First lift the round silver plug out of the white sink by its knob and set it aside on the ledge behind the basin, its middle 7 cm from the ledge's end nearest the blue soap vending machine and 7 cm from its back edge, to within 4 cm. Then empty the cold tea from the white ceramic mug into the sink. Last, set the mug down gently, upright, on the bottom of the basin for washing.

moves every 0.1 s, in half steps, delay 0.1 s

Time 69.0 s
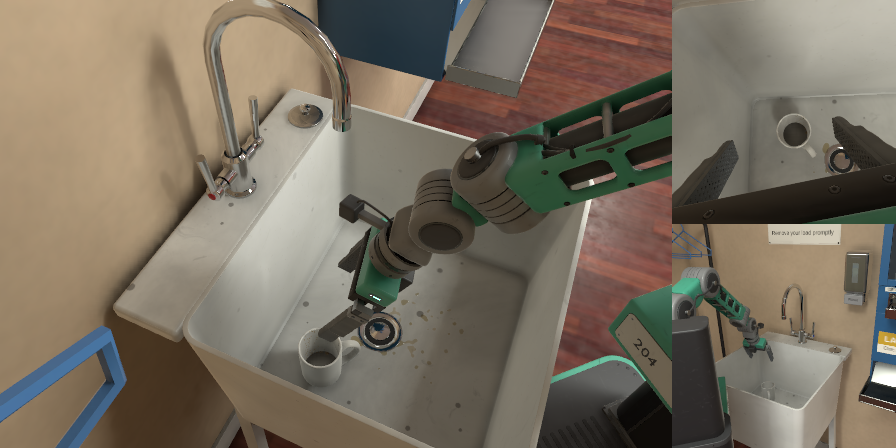C551 R498673354455589511524500597110e596550330

hold
hold
hold
hold
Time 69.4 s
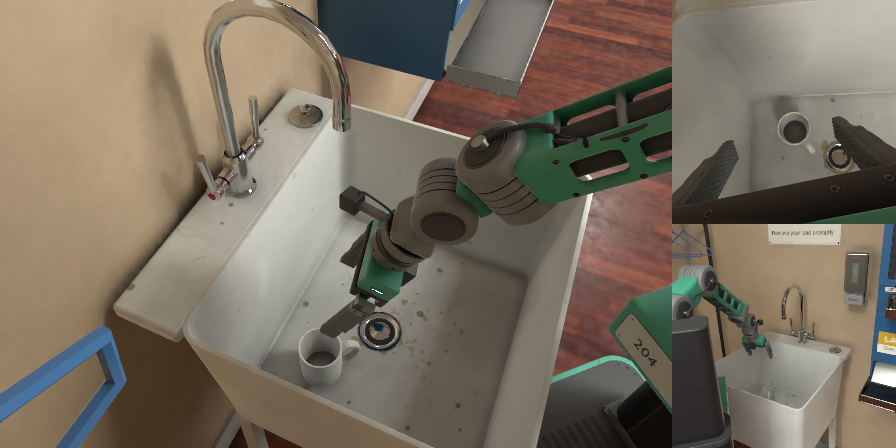C551 R498671354456589511524500597110e596550330

hold
R500498500
hold
hold
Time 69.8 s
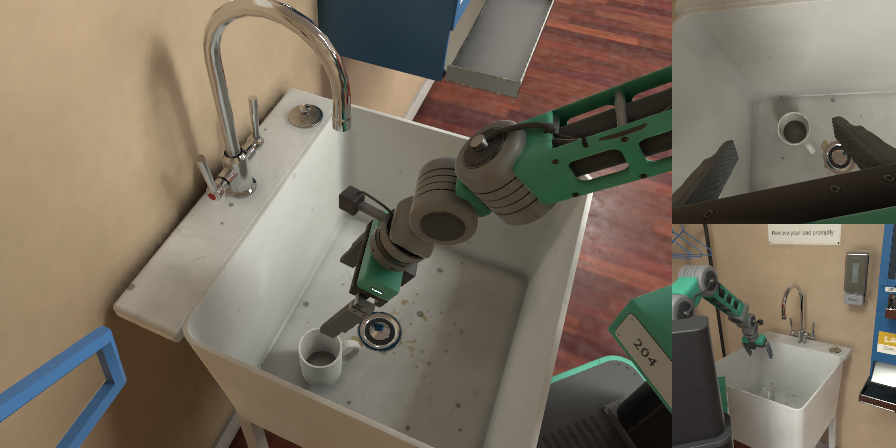C551 R498671354456589511524500597110e597550330

hold
hold
hold
hold
